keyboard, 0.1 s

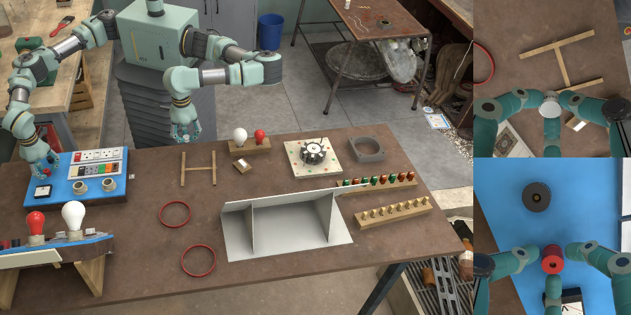R -685 1027 889, 0 100 0, 84 0 -54, 32, tips 0 -24 147, 22 11 146, -19 13 146. L -170 903 941, 0 100 0, -26 0 96, 19, tips 0 16 146, 16 -10 146, -16 -9 146. Base. Camera 1903, 0 73 68, 100 -1 0

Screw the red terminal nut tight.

R> r4 q1 L> a8 f2 s1 x15 middle 1 -1 -1
